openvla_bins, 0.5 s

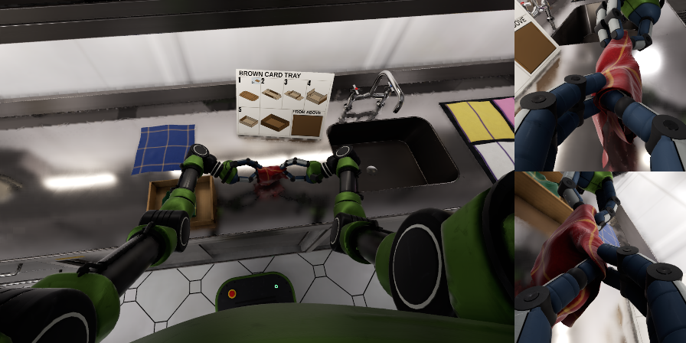R 107 -12 915, -98 -13 17, 6 -93 -36, 0, tips 0 -7 146, 12 6 148, -12 7 147. L 0 -10 916, 92 -11 37, 21 95 -23, 0, tips 0 8 146, 12 -4 148, -12 -4 147. Base. Camera 928, 0 -48 -88

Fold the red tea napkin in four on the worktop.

130 148 138 133 132 126 0 128 128 128 128 128 128 128 128 128 130 148 138 149 123 143 1 128 128 128 128 128 128 128 128 128 128 128 128
